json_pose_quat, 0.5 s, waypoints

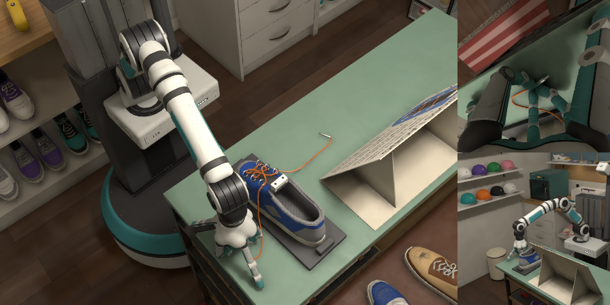R 652 -137 -1, 0 0 -100, -7 100 0, 5, tips 0 -9 132, 112 -36 130, 7 8 133, -7 9 133, -113 -37 129. Base. Camera 1087 -420 1114, -48 33 -81, 66 75 -8
{"arm": {"position": [0.652, -0.137, -0.001], "rotation": [0.000, 0.033, -0.999, -0.002], "gripper": 0.005, "thumb": [0.000, -0.009, 0.132], "index": [0.112, -0.036, 0.130], "middle": [0.007, 0.008, 0.133], "ring": [-0.007, 0.009, 0.133], "little": [-0.113, -0.037, 0.129]}, "base": [0.000, 0.000, 0.000]}

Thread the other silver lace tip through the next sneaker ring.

{"arm": {"gripper": 0.000, "index": [0.113, -0.036, 0.129], "middle": [0.006, 0.008, 0.133], "ring": [0.000, 0.001, 0.134]}}
